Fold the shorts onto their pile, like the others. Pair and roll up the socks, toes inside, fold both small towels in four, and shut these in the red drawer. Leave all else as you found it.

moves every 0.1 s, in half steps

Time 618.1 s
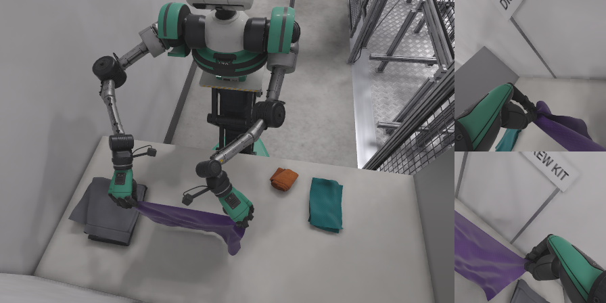C560 R403708320498597474495474404000t515544624i522553626m503548626r488547622l472549610e376665436 L494707301512598487436518575000t514460625i522449626m509447627r487452621l472451609e525685392

hold
hold
R501508506 L501506506500498500500
R504516511 L502516512500494502500
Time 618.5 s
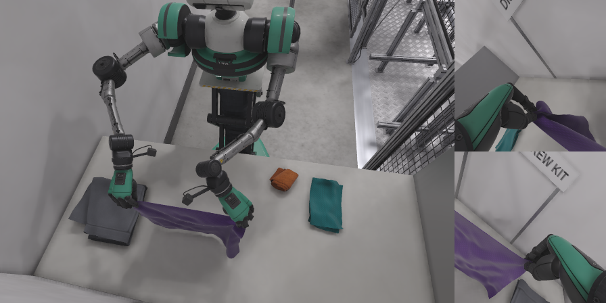C560 R403708320498597474495474404000t515544624i522553626m503548626r488547622l472549610e376665436 L494707301512598487436518575000t514460625i522449626m509447627r487452621l472451609e525685392

R505528517498502500500 L503528518502492502500
R506532521496502501500 L504534522502490502500
R505536527 L503536526502490502500
R506536529496500499500 L503534528503490504500
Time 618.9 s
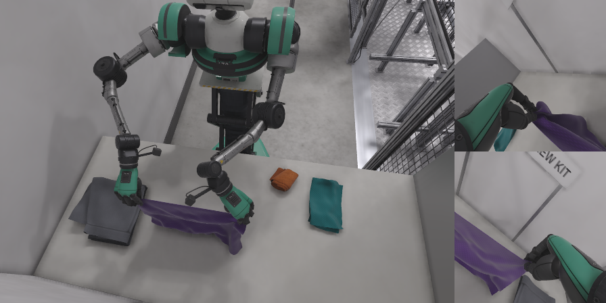C560 R404715324498596472494472404000t515544624i522553626m503548626r488547622l472549610e374668439 L495714306511599489431516571000t514460625i522449626m509447627r487452621l472451609e525689394

R508536531 L506534529503488504500
R508534531498500500500e488508523 L508534531500486502500
R508532531498500500500e490506520 L508532533500486502500
R507534533496500501500 L507532533502488502500
